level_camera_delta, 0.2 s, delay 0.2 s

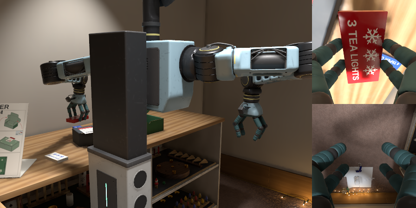R 369 318 1049, 0 100 0, -73 0 68, 50, tips 18 -33 131, 19 33 131, -19 33 131, -19 -33 131. L -440 352 1507, -12 99 6, -87 -14 47, 52, tips 18 33 131, 19 -36 131, -19 -35 131, -19 33 131. Base. Camera 1230, 0 18 98, 100 0 0

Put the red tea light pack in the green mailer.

R500500500500500500499t500500500i500499500m500500500r500500500 L615478457499514499485t500490498i500517497m500517497r500485497 B500500500
